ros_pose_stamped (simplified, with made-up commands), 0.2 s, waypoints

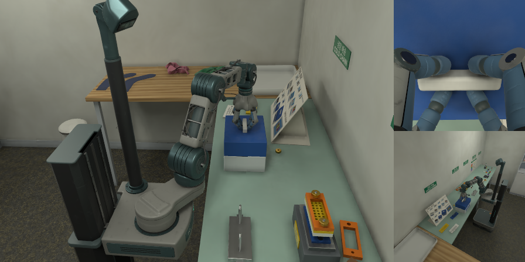R 364 515 1029, 1 1 -100, 70 72 1, 36, tips 0 -28 157, 28 0 157, 0 27 157, -27 0 157. Base. Camera 344 -796 1789, -13 85 -52, 99 12 -5
pose: {position: {x: 0.3645, y: 0.5146, z: 1.0294}, orientation: {x: 0.376, y: 0.927, z: 0.006, w: 0.003}}
gripper: {position: 0.0359}
thumb: {thumb_x: 0.0000, thumb_y: -0.0276, thumb_z: 0.1567}
index: {index_x: 0.0284, index_y: 0.0000, index_z: 0.1569}
middle: {middle_x: 0.0000, middle_y: 0.0273, middle_z: 0.1574}
ring: {ring_x: -0.0274, ring_y: 0.0000, ring_z: 0.1570}
base: {forward: 0.0000, left: 0.0000, turn_left: 0.000}

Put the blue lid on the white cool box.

pose: {position: {x: 0.3645, y: 0.5144, z: 1.0286}, orientation: {x: 0.376, y: 0.927, z: 0.006, w: 0.003}}
gripper: {position: 0.0538}
thumb: {thumb_x: 0.0000, thumb_y: -0.0366, thumb_z: 0.1567}
index: {index_x: 0.0352, index_y: 0.0000, index_z: 0.1569}
middle: {middle_x: 0.0000, middle_y: 0.0373, middle_z: 0.1564}
ring: {ring_x: -0.0364, ring_y: 0.0000, ring_z: 0.1570}
